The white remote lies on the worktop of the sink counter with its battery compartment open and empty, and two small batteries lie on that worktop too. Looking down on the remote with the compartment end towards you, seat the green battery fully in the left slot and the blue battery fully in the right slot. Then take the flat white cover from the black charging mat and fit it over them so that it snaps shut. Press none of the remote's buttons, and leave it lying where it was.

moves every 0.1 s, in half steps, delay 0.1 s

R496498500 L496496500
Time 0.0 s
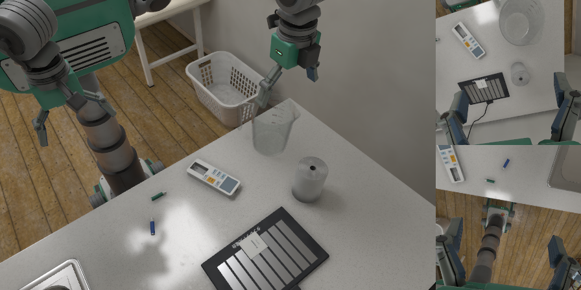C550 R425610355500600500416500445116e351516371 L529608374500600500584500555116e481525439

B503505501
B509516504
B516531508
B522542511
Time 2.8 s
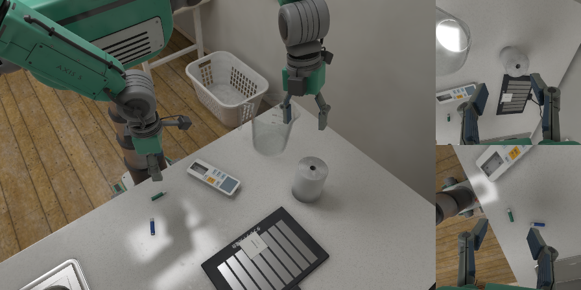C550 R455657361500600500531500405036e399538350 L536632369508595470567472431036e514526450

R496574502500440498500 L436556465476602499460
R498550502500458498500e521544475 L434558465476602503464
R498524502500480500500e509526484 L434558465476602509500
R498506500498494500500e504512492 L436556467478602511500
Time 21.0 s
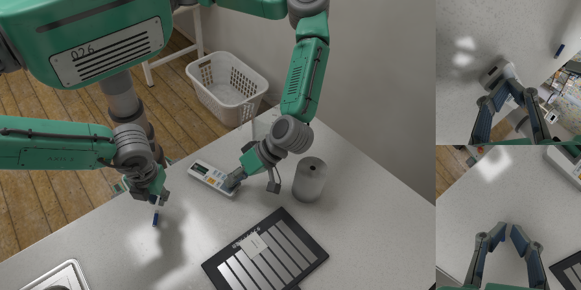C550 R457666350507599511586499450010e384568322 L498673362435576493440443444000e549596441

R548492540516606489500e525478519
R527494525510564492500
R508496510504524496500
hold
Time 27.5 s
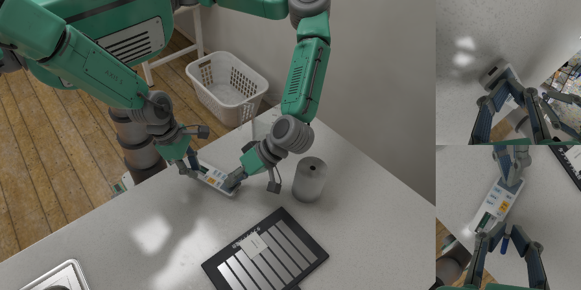C550 R477664367534593485461500408011e412545357 L498673362435575493440442445000e549596441

R525516523498528494500e532544493
R515516515500512498500e521540485
R506506506e510522492
Re502508496
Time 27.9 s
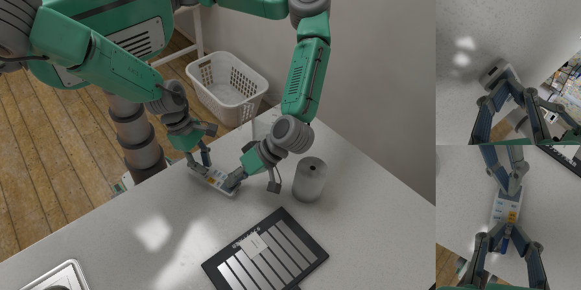C550 R482667371533591477443500418011e417551356 L498673362435575493440443444000e549596441

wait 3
R496498500
hold
hold
R496510500
R494522500
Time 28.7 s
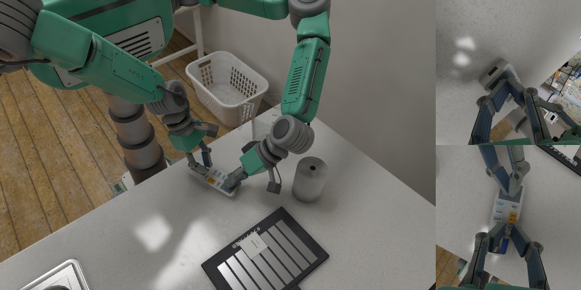C550 R482667371534591477444500417011e417552356 L498673362435575493440443444000e549596441

R494526502e512528489
R494520502e507530482
R494516502e503530478
R494512502500500500506e501528480
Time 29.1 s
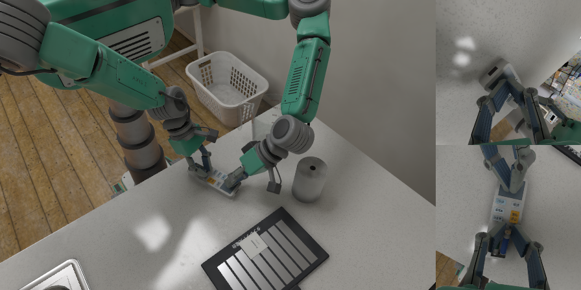C550 R481672371534591477444500417011e418557353 L498673362435575493440443444000e549596441

R494506502e499518486
hold
hold
hold
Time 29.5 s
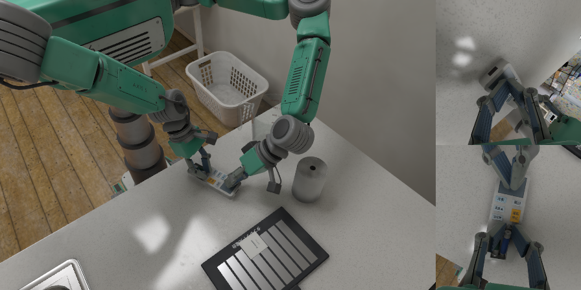C550 R481673371533591477444500417017e418559351 L498673362435575493440443444000e549596441

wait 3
R494482502
R492466504498498500483
R496462502496482506500
R498476502493462516500
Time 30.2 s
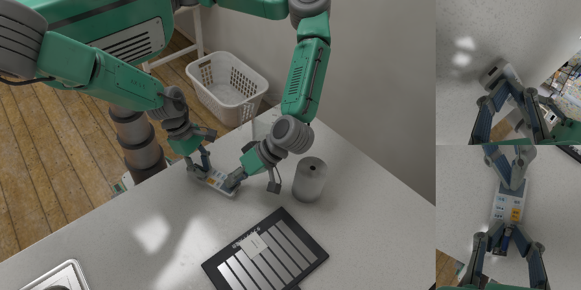C550 R480669372533591477445499416016e416555352 L498673362435575493440443444000e549596441

R504488498485442525500e502496506
R506496498477428529500e510508506 L498500500
R506500498471420527500 L498504500
R506502498467418524500 L498508500
